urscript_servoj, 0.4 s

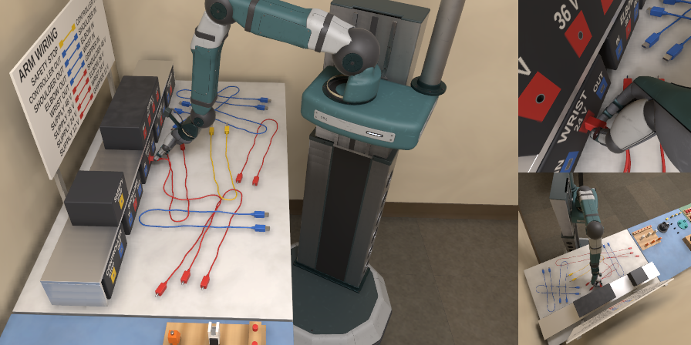R joints 78 71 102 -31 93, 212 -551 837, 70 -38 -61, -71 -50 -50, 2, tips 16 36 123, 16 60 125, 7 45 63. Torso joints 797. Base. Camera 1094 290 1814, -66 -35 -66, -48 88 1
servoj([1.3583, 1.2322, 1.7839, -0.5414, 1.6156])
rq_move(250)
set_thumb([0.016, 0.036, 0.123])
set_index([0.016, 0.060, 0.125])
set_middle([0.007, 0.045, 0.063])
set_torso([0.797])
set_base([0.000, 0.000, 0.0000])

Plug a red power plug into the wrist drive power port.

servoj([1.3529, 1.2352, 1.7733, -0.5506, 1.6155])
rq_move(255)
set_thumb([0.019, 0.063, 0.110])
set_index([0.022, 0.029, 0.109])
set_base([0.000, 0.000, -0.0001])
